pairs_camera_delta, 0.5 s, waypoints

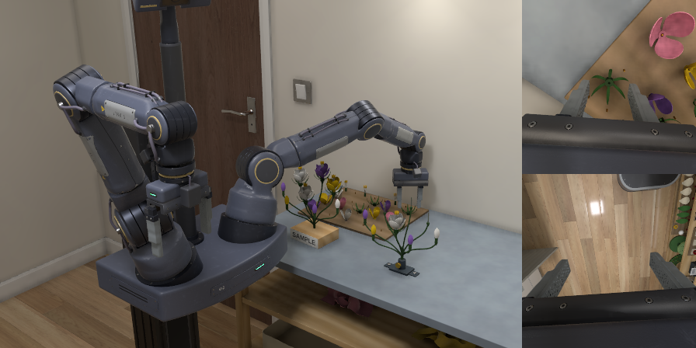R -146 119 1256, 4 93 36, 67 -29 68, 110. L 495 100 2251, 4 93 36, -100 1 7, 53. Base. Camera 973, -4 -93 -36

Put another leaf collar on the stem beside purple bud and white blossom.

R: position x=+0 y=+1 z=-1 rotation rx=+0.1 ry=+0.1 rz=+0.0 | L: position x=+0 y=+16 z=+7 rotation rx=+0.0 ry=+0.5 rz=+0.0 | base forward=+0 left=+0 turn_left=+0.0
